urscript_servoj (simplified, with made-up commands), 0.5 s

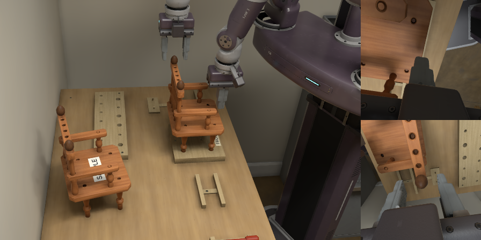R joints 17 5 36 111 0 28 -82, 350 -279 296, -1 0 -100, 91 -41 -1, 51. L joints -60 39 31 89 0 20 -54, 257 -154 168, 1 -1 -100, -91 41 -1, 0. Torso joints 865. Base. Camera 970 667 925, -45 -65 -61, -84 53 6
right: servoj([0.2951, 0.0936, 0.6203, 1.9386, -0.0027, 0.4937, -1.4382])
right: rq_move(116)
left: servoj([-1.0519, 0.6782, 0.5478, 1.5496, -0.0039, 0.3542, -0.9367])
left: rq_move(255)
set_torso([0.865])
set_base([0.000, 0.000, 0.0000])

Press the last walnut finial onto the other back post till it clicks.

right: servoj([0.5846, 0.0198, 0.5717, 1.9723, -0.0003, 0.5818, -1.6174])
right: rq_move(91)
left: servoj([-0.8310, 0.3636, 0.6415, 1.8877, 0.0080, 0.2436, -1.1699])
left: rq_move(96)
set_base([0.000, 0.000, 0.0005])
